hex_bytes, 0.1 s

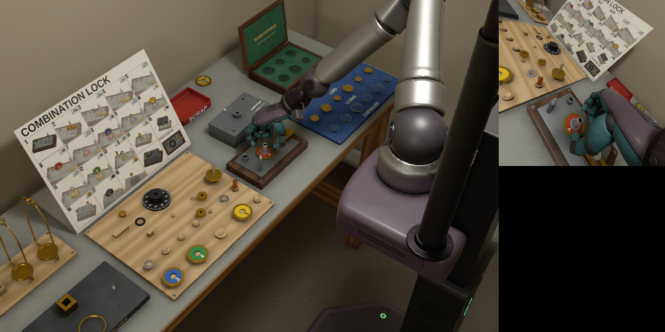R 48 1222 1278, -4 99 -12, -98 -2 20, 30, tips 18 17 116, 17 80 120, 5 44 90, -10 40 66, -21 39 60. Base. Camera 1272, 0 71 70, 100 0 0

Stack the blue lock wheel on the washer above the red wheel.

8008008008008008000627EE7BD7FE81881F8008068DA836800800800800800800800800800
